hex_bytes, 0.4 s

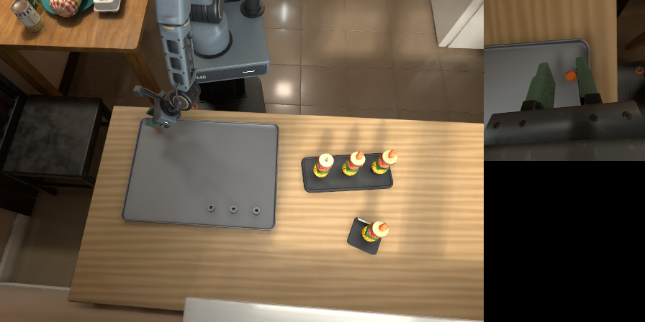R -324 949 506, -71 71 -3, -3 1 100, 30. Camera 1865, -3 94 35, 100 4 0

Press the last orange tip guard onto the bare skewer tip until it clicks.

82781A8497C2811836ADA
